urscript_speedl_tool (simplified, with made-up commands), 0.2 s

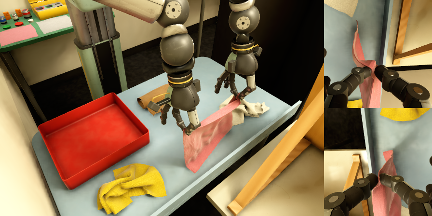R 60 482 402, 13 97 -18, -58 23 78, 0, tips 0 -9 144, 23 77 145, 0 8 146, -23 78 145. L 244 478 538, 14 97 -18, 59 -23 -78, 0, tips 0 4 145, 23 -77 145, 0 -11 149, -23 -78 145. Base. Camera 714, -1 70 71, 100 2 0

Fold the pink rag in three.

right: speedl(in_tool([-0.009, 0.108, 0.053, -0.21, 0.03, -0.01]), a=5)
right: rq_move(254)
right: set_thumb([0.000, 0.000, 0.000])
right: set_index([0.000, 0.000, 0.000])
right: set_middle([0.000, 0.000, 0.000])
right: set_ring([0.000, 0.000, 0.000])
left: speedl(in_tool([0.010, -0.106, 0.055, 0.21, 0.00, 0.00]), a=5)
left: rq_move(255)
left: set_thumb([0.000, 0.000, 0.000])
left: set_index([0.000, 0.000, 0.000])
left: set_middle([0.000, 0.000, 0.000])
left: set_ring([0.000, 0.000, 0.000])
set_base([0.000, 0.000, 0.00])
